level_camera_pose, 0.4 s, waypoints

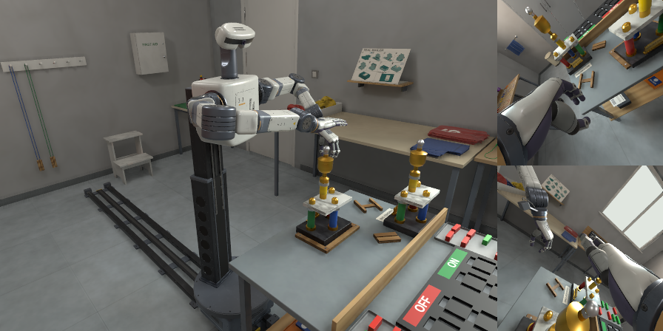R 288 404 1202, 34 88 32, 65 -47 60, 30, tips 56 104 74, 27 143 97, 4 154 102, -18 145 97, -40 123 85. L 371 572 1473, 0 100 0, -68 0 73, 35, tips 15 -22 124, 24 -72 125, 6 -72 126, -10 -40 66, -21 -39 60. Base. Camera 775, -1 38 92, 100 3 0
R572601551534588532565453560030t500500500i500500500m500500500r500500500l500500500 L593643618500600500432500573035t500500500i500500500m500500500r500500500l500500500 B500500500

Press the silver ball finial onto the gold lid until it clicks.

R566599577534588532565453560030l500500499 Lt500501500
